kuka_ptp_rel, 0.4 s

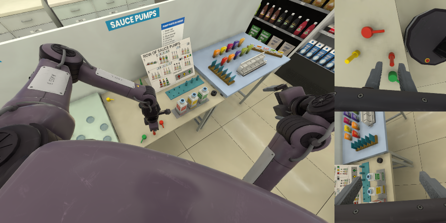R joints 6 -2 9 135 18 -101 23, 494 -289 1192, 64 0 -77, -58 -65 -49, 110. L joints 82 41 -124 106 -53 -17 92, 370 186 890, 0 0 -100, -87 -50 0, 30. Torso joints 887. Base. Camera 119 21 1581, 48 15 -87, 31 -95 0

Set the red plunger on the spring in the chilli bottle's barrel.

L: PTP_REL {A1 -1.82, A2 0.43, A3 0.02, A4 -0.87, A5 1.21, A6 -0.99, A7 1.99}
